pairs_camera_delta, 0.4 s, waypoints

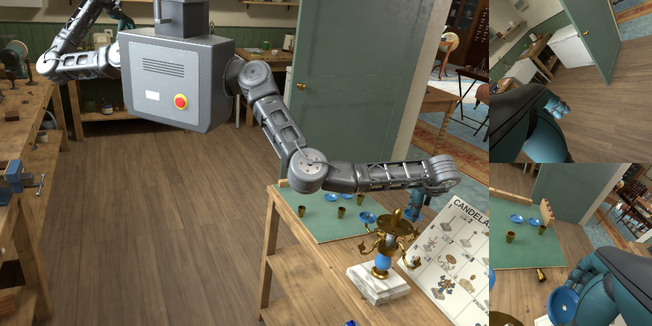R 526 154 1131, -9 89 44, 37 -38 84, 48, tips 15 12 124, 24 75 125, 6 75 125, -10 43 56. L -515 -535 1599, -6 89 46, -43 39 -81, 96, tips 15 12 123, 21 -106 124, 4 -106 125, -13 -107 122. Base. Camera 861, 6 -89 -46

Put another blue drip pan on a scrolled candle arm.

R: position x=+12 y=+20 z=-19 rotation rx=-0.6 ry=-0.3 rz=+0.3 grip=-14 thumb thumb_x=+1 thumb_y=+12 thumb_z=-1 index index_x=-1 index_y=-6 index_z=-1 middle middle_x=+0 middle_y=-6 middle_z=-1 ring ring_x=+0 ring_y=+0 ring_z=+0 | L: position x=+0 y=+0 z=+0 rotation rx=+0.0 ry=+0.0 rz=+0.0 | base forward=+0 left=+0 turn_left=+0.0
